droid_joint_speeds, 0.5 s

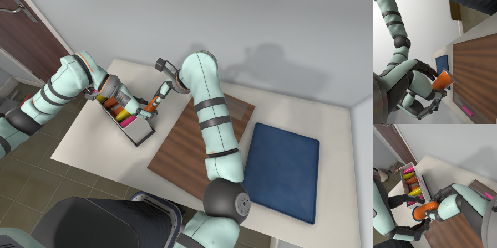R joints 69 25 -37 65 122 -106 75, 516 -1 309, -68 44 -59, 74 41 -53, 17, tips 13 24 104, 18 55 106, 3 54 105. L joints 52 29 -28 100 104 -91 -48, 490 13 298, 52 -29 -80, 50 87 1, 37, tips 13 -15 105, 17 -65 106, 3 -64 105. Torso joints 323. Base. Camera 304 -234 760, 36 22 -91, 43 -90 -5

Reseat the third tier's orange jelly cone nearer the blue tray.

[0.00, 0.00, 0.00, 0.00, 0.00, 0.00, 0.00, 0.97, 0.000, 0.000, 0.000, 0.000, 0.000, 0.000, 0.000, 0.000, 0.000, 0.04, 0.13, 0.02, 0.19, 0.11, -0.04, 0.18, 0.53, 0.000, 0.000, 0.000, 0.000, 0.002, 0.000, 0.000, 0.000, 0.000, 0.000, 0.000, 0.000, 0.000]
